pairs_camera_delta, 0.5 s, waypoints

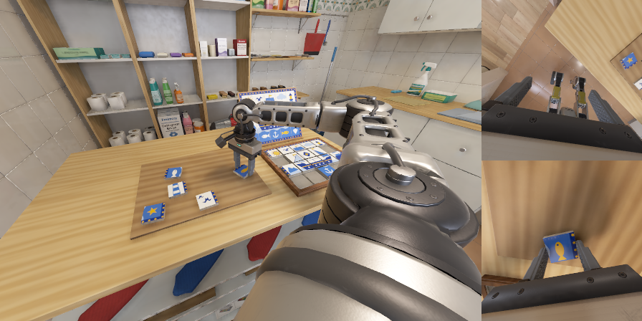R 11 28 584, 0 81 58, -72 -41 57, 54. L -354 112 89, 0 81 58, 62 -46 64, 110. Base. Head -52 36. Camera 389, 0 -81 -58

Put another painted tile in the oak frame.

R: position x=+5 y=-14 z=-10 rotation rx=+0.0 ry=+2.4 rz=+1.8 grip=-9 | L: position x=+0 y=+0 z=+0
